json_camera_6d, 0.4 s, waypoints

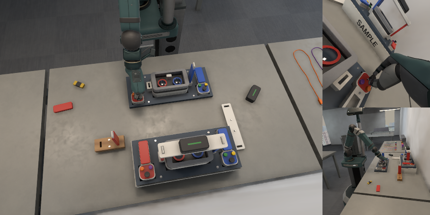R -102 -54 840, -17 42 89, 22 90 -38, 6, tips 16 33 125, 15 62 126, 7 44 64. Base. Camera 826, 3 -39 -92
{"arm": {"position": [-0.102, -0.054, 0.840], "rotation": [0.959, -0.132, 0.250, 0.223, 0.896, -0.384], "gripper": 0.006, "thumb": [0.016, 0.033, 0.125], "index": [0.015, 0.062, 0.126], "middle": [0.007, 0.044, 0.064]}, "base": [0.000, 0.000, 0.000]}

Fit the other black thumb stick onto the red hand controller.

{"arm": {"position": [-0.103, -0.051, 0.845], "rotation": [0.956, -0.136, 0.261, 0.232, 0.893, -0.385], "gripper": 0.000, "thumb": [0.016, 0.037, 0.123], "index": [0.016, 0.058, 0.124], "middle": [0.007, 0.044, 0.067]}, "base": [0.000, 0.000, 0.000]}
